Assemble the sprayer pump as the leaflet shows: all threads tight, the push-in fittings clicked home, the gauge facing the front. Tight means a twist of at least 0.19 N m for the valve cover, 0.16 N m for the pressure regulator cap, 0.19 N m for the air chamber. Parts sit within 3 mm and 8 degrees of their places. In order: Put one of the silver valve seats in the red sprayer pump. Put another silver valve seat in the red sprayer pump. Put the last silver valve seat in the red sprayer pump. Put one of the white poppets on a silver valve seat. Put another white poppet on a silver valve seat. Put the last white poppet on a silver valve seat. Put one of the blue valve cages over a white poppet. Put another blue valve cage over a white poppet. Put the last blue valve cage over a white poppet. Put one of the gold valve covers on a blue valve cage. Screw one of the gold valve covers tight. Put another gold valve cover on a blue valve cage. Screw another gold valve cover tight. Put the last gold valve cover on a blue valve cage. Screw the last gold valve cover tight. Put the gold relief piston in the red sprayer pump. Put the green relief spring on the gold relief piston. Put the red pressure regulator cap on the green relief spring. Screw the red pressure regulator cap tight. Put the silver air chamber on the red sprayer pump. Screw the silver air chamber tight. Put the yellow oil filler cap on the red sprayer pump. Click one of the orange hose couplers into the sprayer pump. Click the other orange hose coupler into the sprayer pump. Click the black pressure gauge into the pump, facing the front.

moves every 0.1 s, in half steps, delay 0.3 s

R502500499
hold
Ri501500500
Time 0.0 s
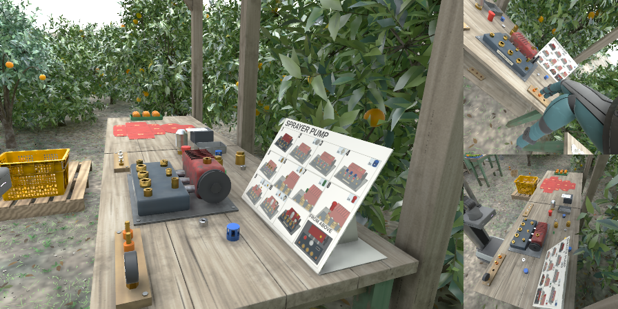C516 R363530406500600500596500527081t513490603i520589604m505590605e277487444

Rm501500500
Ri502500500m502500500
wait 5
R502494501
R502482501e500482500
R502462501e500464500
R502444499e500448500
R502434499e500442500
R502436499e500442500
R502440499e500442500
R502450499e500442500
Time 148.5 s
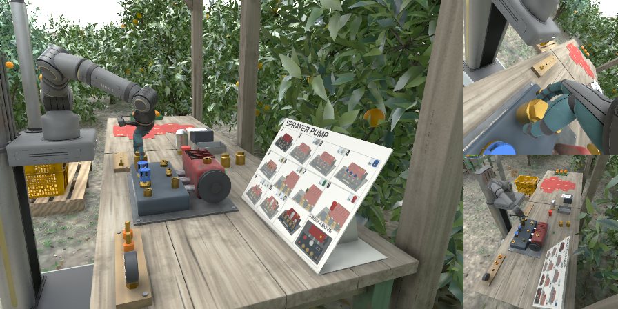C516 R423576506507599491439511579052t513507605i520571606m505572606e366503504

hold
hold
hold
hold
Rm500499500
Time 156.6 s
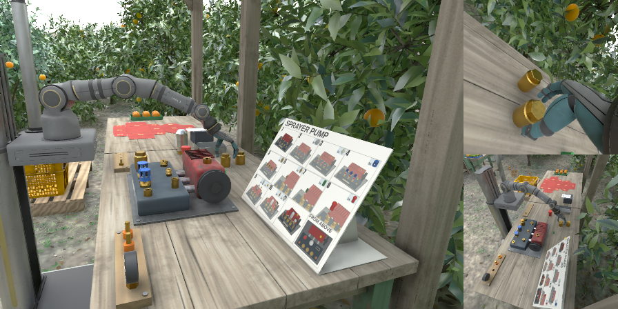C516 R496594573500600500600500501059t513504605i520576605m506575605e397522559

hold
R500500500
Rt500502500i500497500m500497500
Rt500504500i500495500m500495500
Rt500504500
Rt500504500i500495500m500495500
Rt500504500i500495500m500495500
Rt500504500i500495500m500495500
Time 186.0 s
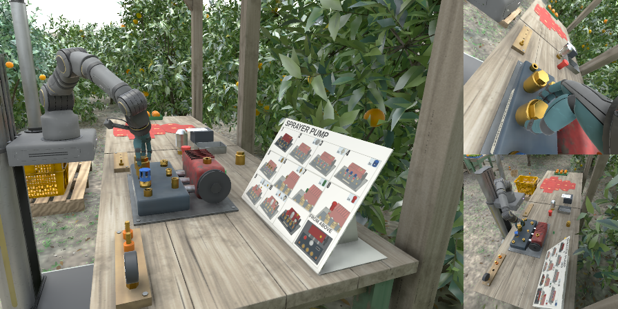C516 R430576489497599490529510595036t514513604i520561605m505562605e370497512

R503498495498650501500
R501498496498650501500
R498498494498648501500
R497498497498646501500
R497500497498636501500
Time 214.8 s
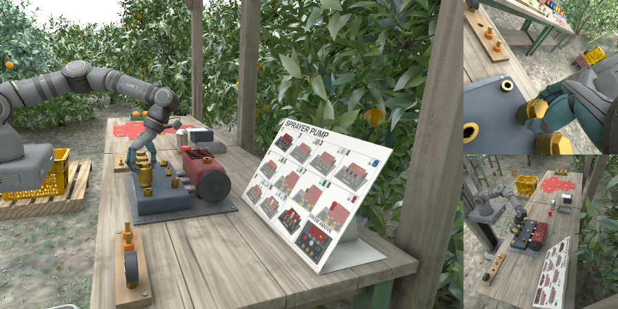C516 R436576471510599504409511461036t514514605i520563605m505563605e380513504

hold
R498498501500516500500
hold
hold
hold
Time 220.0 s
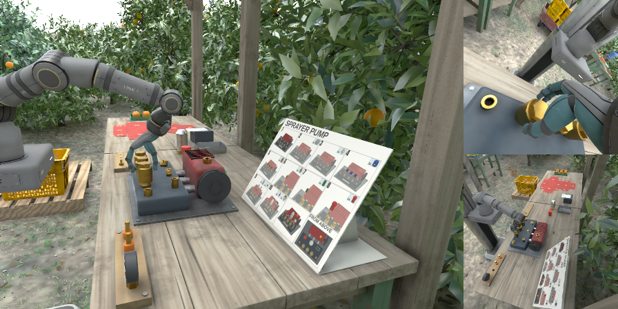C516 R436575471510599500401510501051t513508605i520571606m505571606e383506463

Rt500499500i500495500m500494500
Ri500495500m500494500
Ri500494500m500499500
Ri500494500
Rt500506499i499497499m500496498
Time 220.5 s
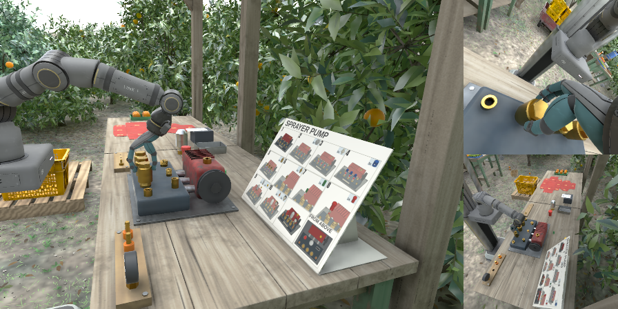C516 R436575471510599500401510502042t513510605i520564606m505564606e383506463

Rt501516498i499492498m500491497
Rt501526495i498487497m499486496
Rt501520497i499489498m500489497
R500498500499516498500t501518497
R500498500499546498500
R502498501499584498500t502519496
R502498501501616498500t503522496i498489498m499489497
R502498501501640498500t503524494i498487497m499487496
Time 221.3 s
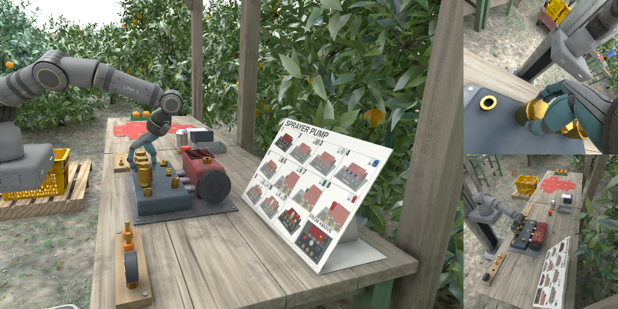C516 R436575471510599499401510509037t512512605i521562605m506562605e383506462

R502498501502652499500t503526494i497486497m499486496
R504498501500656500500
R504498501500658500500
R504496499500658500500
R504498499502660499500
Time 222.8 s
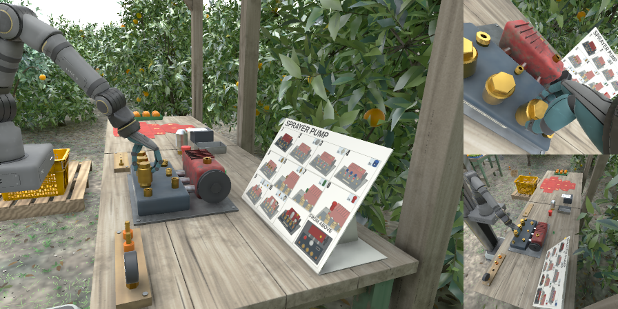C516 R437576471488599499599512507037t513513605i520562606m504562605e357476473

R498496499498622501500
R498496499496636501500e514562639
R498494499496648501500
R496494501496654501500
R496496501496656501500
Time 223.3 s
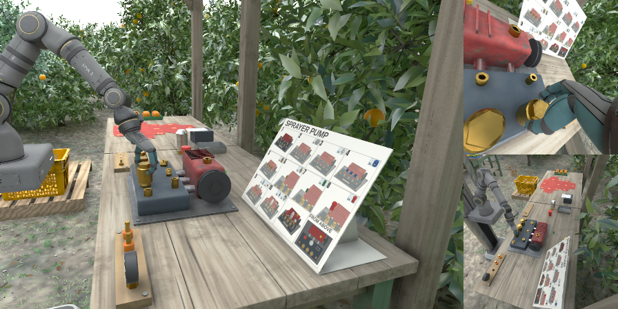C516 R437576471492599510573513433037t513513605i520562606m504562605e357481498

R497496503496656501500
R497496503498656501500
R497496503498656501500
R497498505501656502500
R497498505502656501500
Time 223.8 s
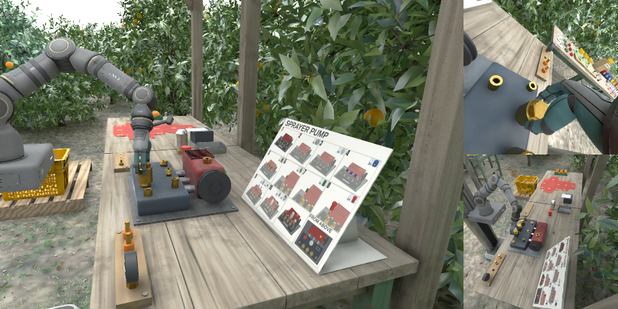C516 R436576471503599511476511404037t512513605i520562606m504562605e367499511

R499498504502656501500
R499498504502654501500
R501496504502618501500
R501496502502570501500
hold
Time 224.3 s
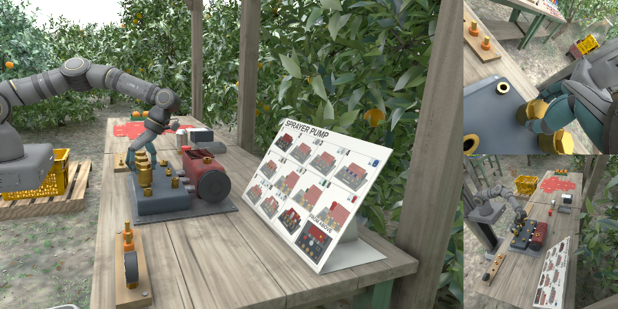C516 R436576471511599502404511475037t512513605i520562606m504562605e381511500

Rt501525493m501487496
hold
hold
R500496500499498498500t501522495i499487497m500489497
R500496500499494498500t500509499i499495499m500495499
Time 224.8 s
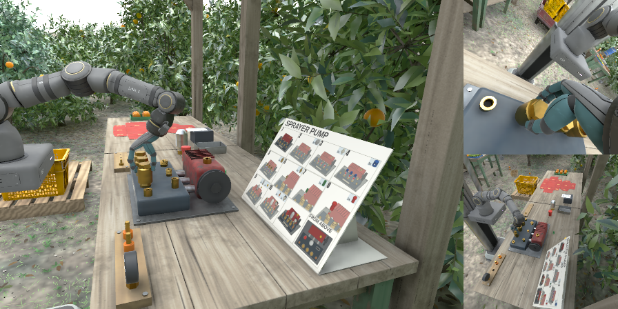C516 R436576471510599500401510506037t512513605i520562606m505562605e384513495

R500496500499490498500t500499500i500501500m500501500
R500496500500484500500t500499500
R501498498500468500500t500499500i500502500m500502500
R501498498500444500500t500498500i500502500m500502500
R501500498500410500500t500496500i500505500m500504500
R501500498500378500500t500494500i500507500m500507500
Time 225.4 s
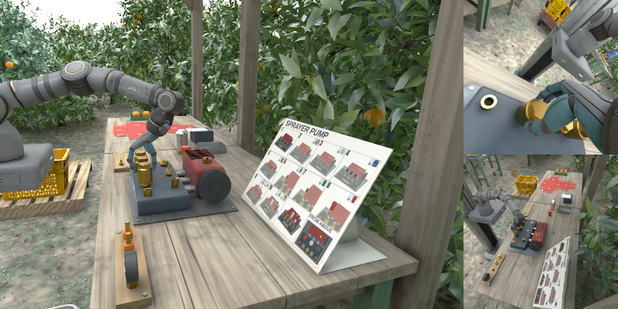C516 R436576471511599500401511500041t513511605i520564606m504564606e383512496

R501498498500358500500t500496500e442458574
R501498498498348501500t500499500m501504500
R501498498498344501500
R501498498498342501500
R501498498498342501500
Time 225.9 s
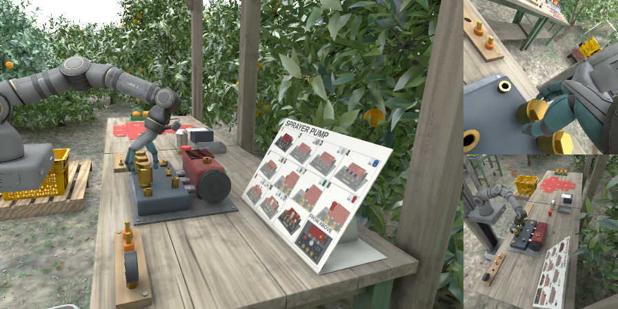C516 R436576471509599508425512436053t513506605i520571606m504571606e375506507

R502500499498342501500
R502500501498344501500
R501500504498344501500
R501502504499352498500
R501500504499362498500
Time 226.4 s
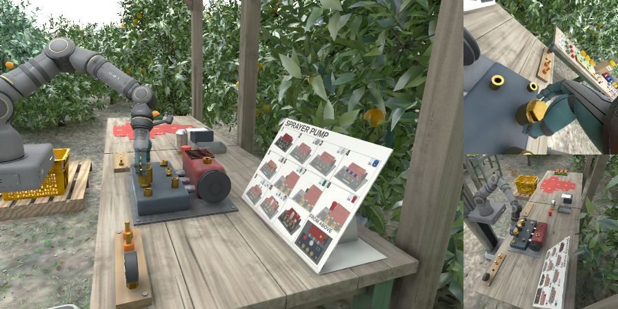C516 R436576471497599512521512403053t513507605i520572606m505572606e361489509

R503498503499374498500
R504494501499388496500
R504492499499398496500
R506492498501404498500
R504492501501400498500
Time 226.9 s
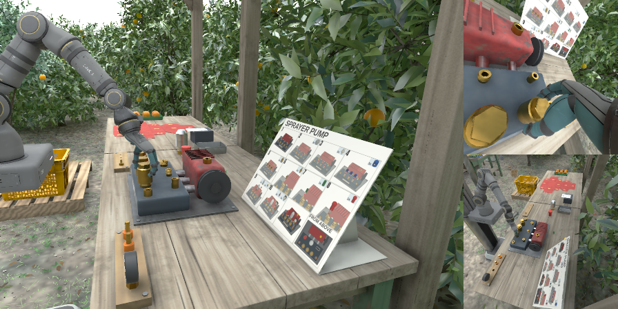C516 R436577471488599504592513463053t513507605i520572606m505572606e357477485

R504492501504394499500
R504492501504382499500
R504492501504368499500e522548394
R502494501506356498500
R501496502506348500500
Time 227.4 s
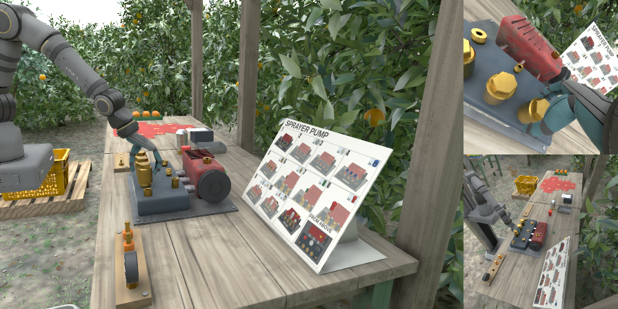C516 R436576471488599495594513531053t513507605i520572606m505572606e357478461

R500498500504344501500
R498500499502344499500
R497500497502344499500
R495500497501344502500
R497500497501344502500
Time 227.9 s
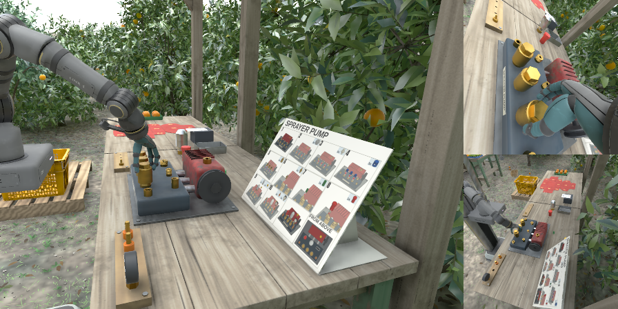C516 R436575472497599489524512596053t513507605i520572606m505572606e366492447

R497502497499344502500
R497500497499344502500
R497500497499344502500
R498498499499366502500
R498498501501410502500
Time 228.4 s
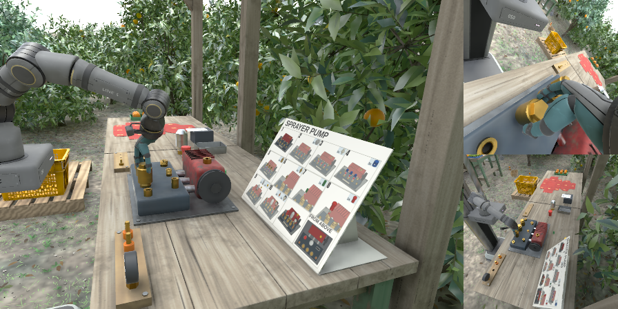C516 R436576471509599493426512566053t513507605i520572606m505572606e380506453

hold
hold
hold
hold
hold
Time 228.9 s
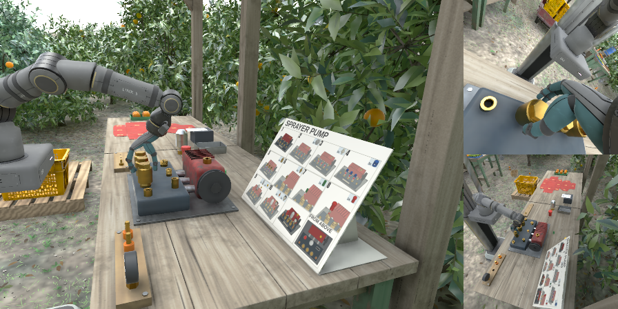C516 R436576471511599500401511503053t513507605i520572606m505572606e383508459

Rt500505500i500496500m500494500
hold
hold
Rt500504500i500496500m500494500
Rt500500499i500495500m500494500
Rt500499500i500495500m500494500
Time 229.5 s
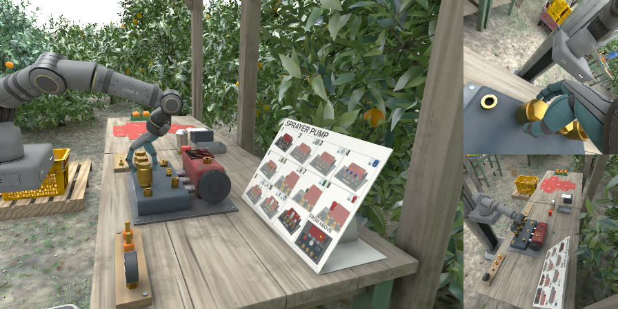C516 R436576471511599500401511502045t513510605i520569606m505567606e383508459

Ri500494500m500499499
Ri500493500
Rt500501500i500498500m500497499
Rt500511499i499495498m500493498
Rt501521497i498490498m500488497
Rt502529493i498485496m499485495
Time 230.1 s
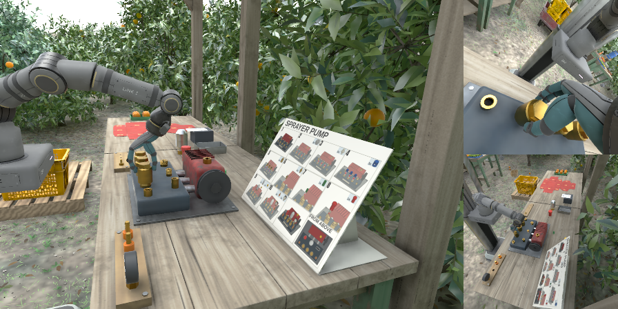C516 R436576471511599500401511502040t513510605i521562606m505563605e383508459

R502498499498514501500m499485495
R502500501498544501500i498485496m499484495
R502500501498580499500t503527493
R505498503499614498500
R505498503499638498500i498485496
R504498501500650500500
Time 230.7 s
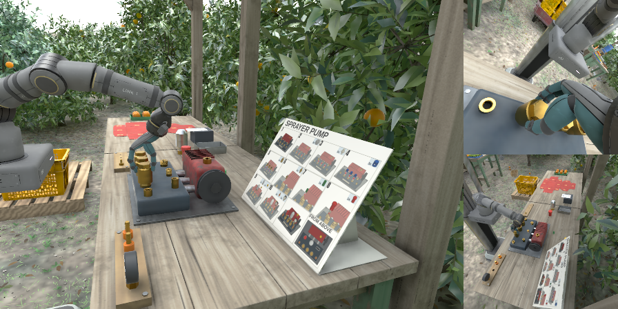C516 R436576471510599497403510520036t512513604i520561605m505562605e382509458

R506498500500656500500
R506498500502658499500
R506498498502660499500
R505498496500660500500
R505498496500660500500
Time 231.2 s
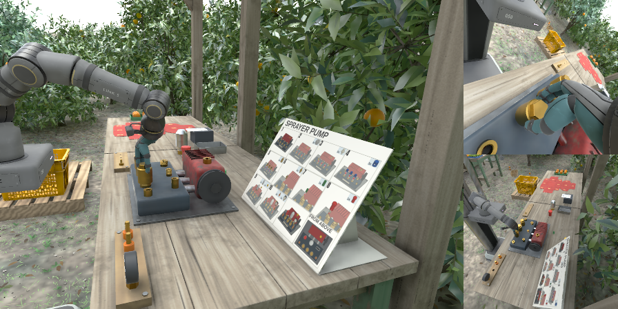C516 R436576472504599489462511592036t513513605i520561605m505561605e374500448

R503498497500660500500
R503498495500658500500
R500500494500658500500t501528493
R498500494498650501500
R498498494499638498500
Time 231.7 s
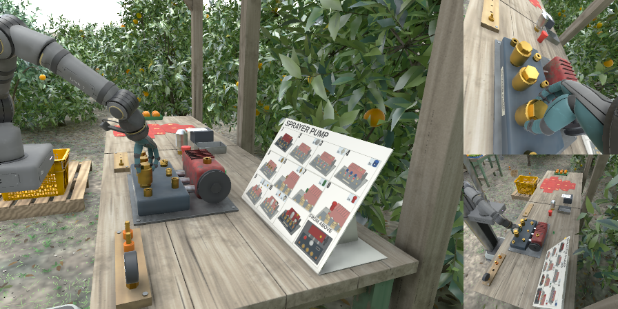C516 R437576472492599492564511576036t513512605i520561605m505561605e361484451

R499498496499624498500e488474626
R497498497499618498500e493490624
R498498499499614498500
R498498499498614501500
R498496499498622501500e508530624
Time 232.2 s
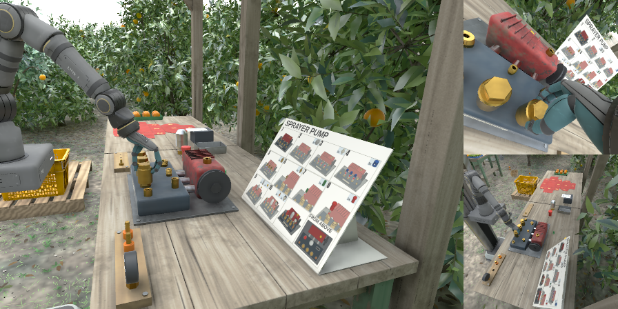C516 R437576471489599502599512492036t512512605i520561605m505561605e357476474

R498496499496636501500
R498496499494648502500
R496496501494654502500
R496496501496656501500
R497496503498656501500
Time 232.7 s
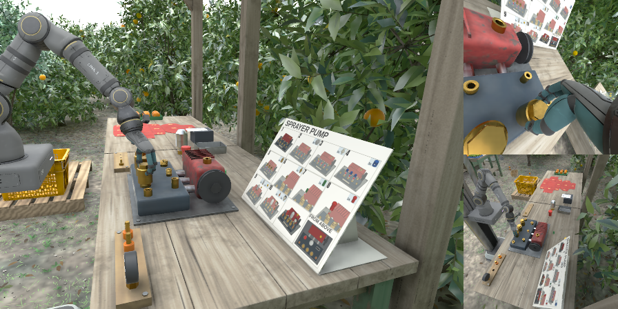C516 R437576470494599511557513419036t512512605i520561605m505561605e359482497

R497496505498656501500
R497498505499656502500
R497498505501656502500
R500498506501656502500
R500498506501656502500
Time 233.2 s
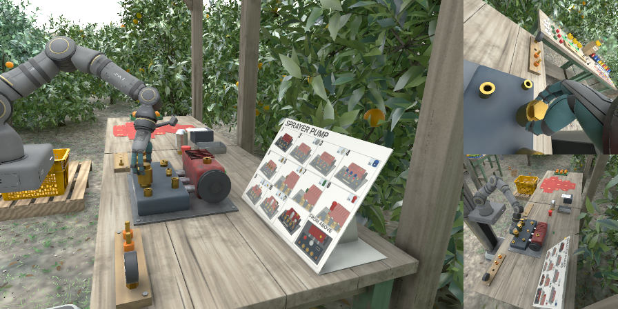C516 R436576470507599509446511416036t510512604i520561605m505562606e371498505

R502498506502654501500
R502498506503618503500
R503498503503570503500
Rt506527493m500483494
hold
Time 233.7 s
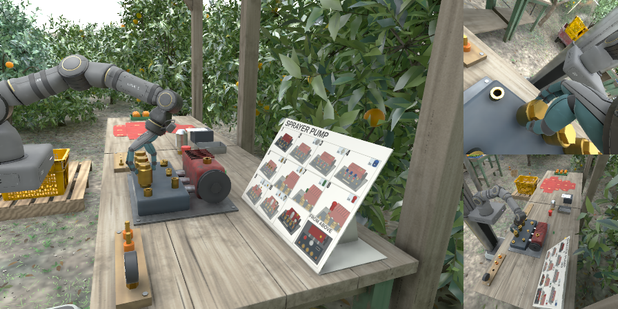C516 R436576471512599500401512493036t510513604i520562605m505562606e383509494

hold
hold
R502496499500496500500t502523494i499487497m500486495
R502496499500492500500t501510498i499494499m500494498
R502496499500488500500t500499500i500501500m500501500
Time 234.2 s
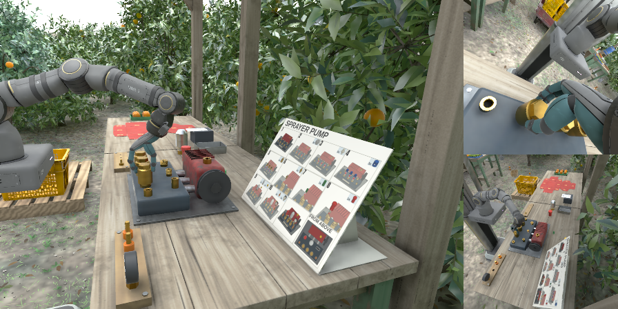C516 R436576471510599499401510507036t513513605i520562605m505562605e384511492

R502498499500482500500t500499500
R501498498500466500500t499498500i500501500m500501500
R501498498500444500500t500498500i500501500m500501500
R501500498500408500500t500496500i500503500m500504500
R501500498498378501500t500494500i500508500m500508500
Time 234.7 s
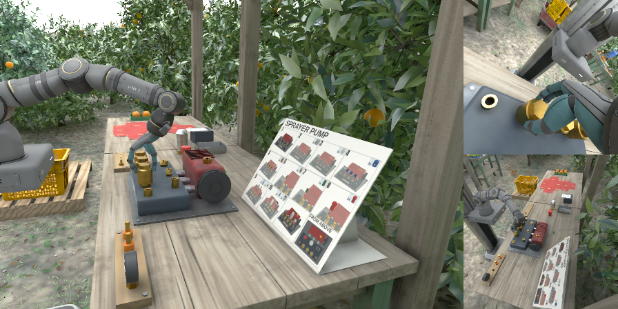C516 R436576471511599500401511498041t513511605i520565605m505565606e383510493

R501498498498356501500t500496500i499509500m501508499
R501498498498346501500i499505500m501505499
R501498498499342502500i500501500m500501500
R502498499499342502500t500501500i500498500m500499500
R502498501499342502500
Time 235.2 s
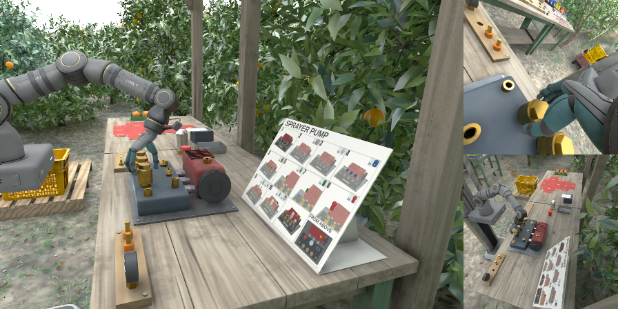C516 R437576471509599508431512428054t513506605i520573606m505573605e375502502

R502500501498342501500
R501500504498342501500
R501502504500344500500
R501500504499354498500
R503500503499364498500
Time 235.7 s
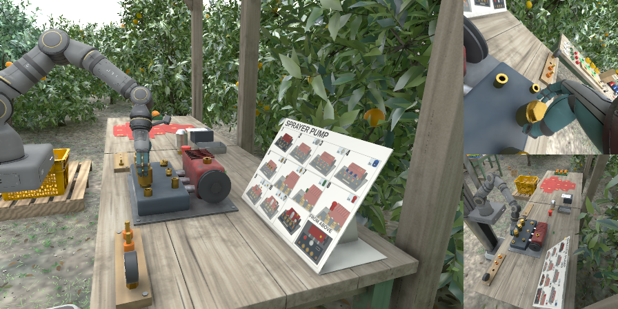C516 R437576470496599511531512406052t513507605i520572606m505572605e361486502

R503498503499374498500
R502496501499382498500e492476374
R504494499501386498500e495488373
R504492499501386498500
R506494500501384498500e502516375
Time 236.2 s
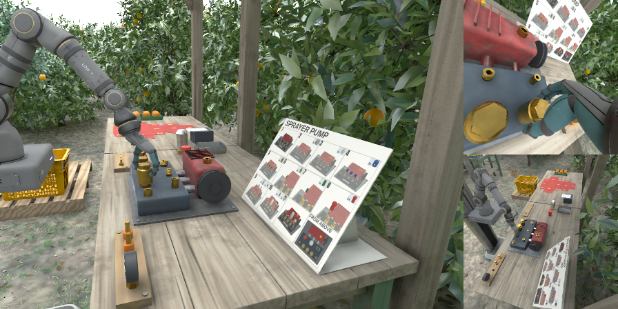C516 R436577471488599504594513470052t513507605i520572606m505572605e357477482

R507492502503380497500
R505492503505370496500
R503492503506358498500
R502494501506350498500
R502496499504344501500
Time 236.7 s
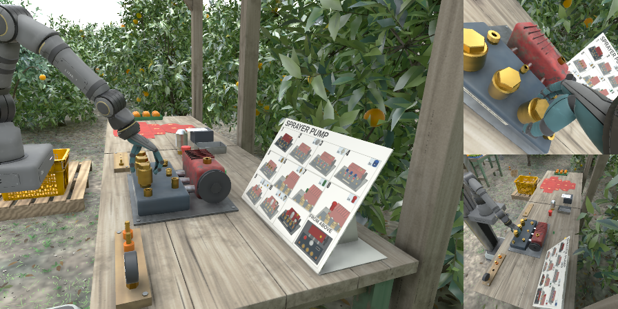C516 R436577471489599493587513548052t513507605i520572606m505572605e358479459

R499498498504344501500
R497500497502344501500
R495500497502344501500
R495502497501344502500
R495500497501344502500
